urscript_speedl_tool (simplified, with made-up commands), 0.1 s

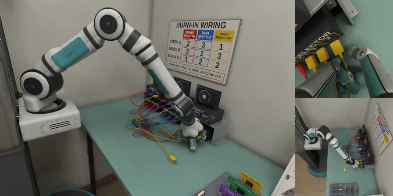R 271 483 711, 45 84 31, -68 55 -48, 39, tips 0 28 100, 14 -4 146, 16 22 108, -16 22 108, -14 -4 147. Base. Camera 1305, 2 36 93, 100 -6 0

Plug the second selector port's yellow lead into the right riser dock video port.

speedl(in_tool([-0.002, 0.001, 0.009, 0.00, 0.00, 0.00]), a=5)
rq_move(193)
set_thumb([0.000, 0.000, 0.000])
set_index([0.000, 0.000, 0.000])
set_middle([0.000, 0.000, 0.000])
set_ring([0.000, 0.000, 0.000])
set_little([0.000, 0.000, 0.000])
set_base([0.000, 0.000, 0.00])
